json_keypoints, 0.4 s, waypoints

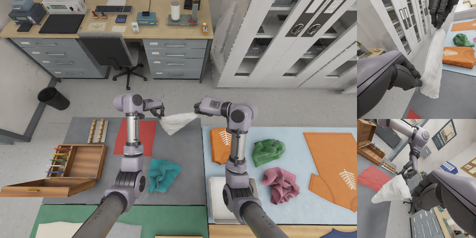R 528 -113 1166, 30 28 -91, 32 87 37, 0, tips 15 44 122, 21 55 125, 5 52 124, -12 43 56, -28 40 51. L 550 80 1093, -21 -26 -94, -68 74 -5, 0, tips 14 -38 126, 21 -51 126, 5 -47 124, -12 -43 55, -28 -40 51. Base. Camera 220 -2 1772, 41 -1 -91, -3 -100 0
{"right": {"points": [492.2, -146.2, 1276.1, 524.8, -121.7, 1162.8, 531.1, -104.2, 1170.1], "thumb": [15.1, 44.0, 122.2], "index": [21.1, 54.8, 125.0], "middle": [5.0, 51.8, 124.4], "ring": [-11.8, 42.7, 56.2], "little": [-27.7, 40.2, 50.9]}, "left": {"points": [575.6, 110.5, 1206.0, 543.4, 87.0, 1092.4, 556.9, 72.3, 1093.4], "thumb": [14.5, -37.9, 125.7], "index": [20.7, -50.8, 125.8], "middle": [5.0, -46.6, 124.2], "ring": [-11.8, -42.7, 55.3], "little": [-27.7, -40.0, 50.9]}, "base": [0.0, 0.0, 0.000]}

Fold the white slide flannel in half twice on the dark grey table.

{"right": {"points": [525.2, -146.1, 1261.5, 543.5, -127.7, 1144.0, 553.6, -111.4, 1149.8], "thumb": [18.1, 65.0, 112.0], "index": [20.1, 41.3, 118.9], "middle": [5.0, 41.7, 118.6], "ring": [-11.5, 41.9, 56.8], "little": [-27.3, 39.4, 51.5]}, "left": {"points": [583.3, 119.5, 1214.9, 559.3, 96.5, 1099.2, 573.8, 82.7, 1100.6], "thumb": [18.8, -72.0, 109.9], "index": [19.7, -32.2, 117.5], "middle": [5.0, -35.2, 116.9], "ring": [-11.5, -41.9, 55.9], "little": [-27.4, -39.5, 51.2]}, "base": [0.1, 0.0, 0.000]}
